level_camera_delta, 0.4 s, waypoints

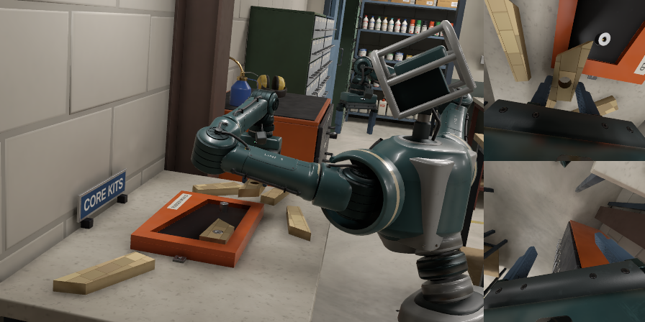R 400 326 1844, 0 100 0, -94 0 -34, 110. L 76 416 1457, 0 100 0, -97 0 25, 45. Base. Camera 509, 2 24 97, 100 -10 0

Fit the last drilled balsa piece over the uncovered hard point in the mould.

R500500500 L432511438500506500495 B500500500
